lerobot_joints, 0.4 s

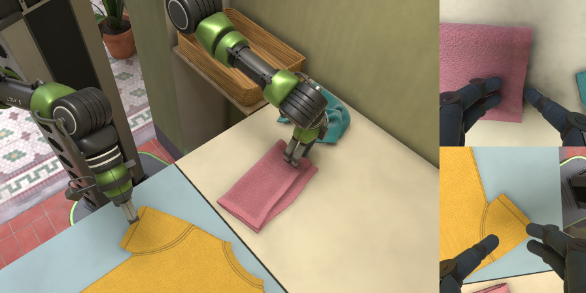R joints -7 -30 128 -23 -64 -144, 331 -228 113, 0 0 -100, -91 42 0, 33, tips 0 -26 145, 12 24 147, -12 24 146. L joints -14 17 67 -36 -87 -85, 561 155 23, -2 -8 -100, 20 98 -8, 27, tips 0 23 146, 12 -21 147, -12 -21 147. Torso joints 746. Base. Camera 683 -412 776, -33 51 -79, 84 54 0
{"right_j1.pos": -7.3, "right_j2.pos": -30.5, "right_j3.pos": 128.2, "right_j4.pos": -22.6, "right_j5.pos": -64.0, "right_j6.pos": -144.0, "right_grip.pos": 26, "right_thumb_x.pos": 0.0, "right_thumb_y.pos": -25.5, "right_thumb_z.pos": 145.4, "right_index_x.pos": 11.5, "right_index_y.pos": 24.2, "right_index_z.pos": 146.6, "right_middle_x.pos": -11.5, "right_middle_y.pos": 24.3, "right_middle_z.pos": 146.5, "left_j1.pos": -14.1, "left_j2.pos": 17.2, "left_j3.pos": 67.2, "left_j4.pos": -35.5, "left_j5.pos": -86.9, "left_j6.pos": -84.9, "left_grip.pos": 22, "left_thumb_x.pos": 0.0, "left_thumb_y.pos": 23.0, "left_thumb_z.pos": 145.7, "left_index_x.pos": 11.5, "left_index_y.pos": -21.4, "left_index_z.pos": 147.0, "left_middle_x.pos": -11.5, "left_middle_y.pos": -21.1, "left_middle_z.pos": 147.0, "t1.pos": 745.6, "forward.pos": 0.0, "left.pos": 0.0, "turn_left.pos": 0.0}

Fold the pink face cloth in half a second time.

{"right_j1.pos": -7.3, "right_j2.pos": -30.5, "right_j3.pos": 128.2, "right_j4.pos": -22.6, "right_j5.pos": -64.1, "right_j6.pos": -144.0, "right_grip.pos": 26, "right_thumb_x.pos": 0.0, "right_thumb_y.pos": -25.1, "right_thumb_z.pos": 145.3, "right_index_x.pos": 11.5, "right_index_y.pos": 23.9, "right_index_z.pos": 146.5, "right_middle_x.pos": -11.5, "right_middle_y.pos": 24.0, "right_middle_z.pos": 146.4, "left_j1.pos": -14.9, "left_j2.pos": 17.2, "left_j3.pos": 67.3, "left_j4.pos": -35.5, "left_j5.pos": -87.4, "left_j6.pos": -84.3, "left_grip.pos": 9, "left_thumb_x.pos": 0.0, "left_thumb_y.pos": 15.8, "left_thumb_z.pos": 145.7, "left_index_x.pos": 11.5, "left_index_y.pos": -12.9, "left_index_z.pos": 146.7, "left_middle_x.pos": -11.5, "left_middle_y.pos": -12.1, "left_middle_z.pos": 146.7, "t1.pos": 745.6, "forward.pos": 0.0, "left.pos": -0.2, "turn_left.pos": 0.0}
